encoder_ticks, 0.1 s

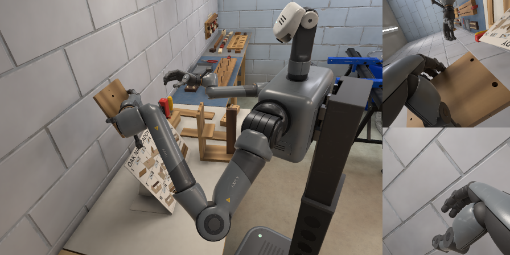R joints 30 44 -37 98 0 10 126, 641 -36 382, 10 99 -3, 93 -9 36, 46, tips 17 15 124, 26 78 125, 6 78 125, -15 78 121. L joints 1 52 31 130 91 -58 -84, 553 336 447, 94 -1 -33, -4 99 -14, 96, tips 17 18 119, 30 -110 121, 6 -109 124, -18 -109 120. Torso joints 758. Base. Camera -145 811 892, 52 -64 -57, -81 -58 -8
2388,2544,1625,3162,2046,2167,3480,46,17,15,124,26,78,125,6,78,125,-15,78,121,2063,2637,2402,3525,3082,1387,1091,96,17,18,119,30,-110,121,6,-109,124,-18,-109,120,758,0,0,2048

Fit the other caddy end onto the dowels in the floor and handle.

2389,2544,1626,3162,2045,2167,3480,46,17,16,124,26,78,125,6,78,125,-16,79,121,2078,2607,2296,3571,2971,1487,1091,96,14,10,121,30,-99,125,6,-102,126,-17,-102,122,759,0,0,2048
